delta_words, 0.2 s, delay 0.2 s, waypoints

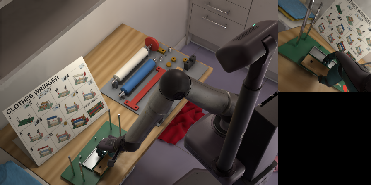R -132 1496 844, 1 100 2, -85 -1 53, 40, tips 15 19 125, 23 73 125, 7 73 125, -10 43 58, -22 41 53. Base. Camera 1534, 0 78 63, 100 0 0

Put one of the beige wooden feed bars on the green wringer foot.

R right 2 up 21 away 3 open 1t500501500i500502500m500500500r500498506l501498505 B499500500
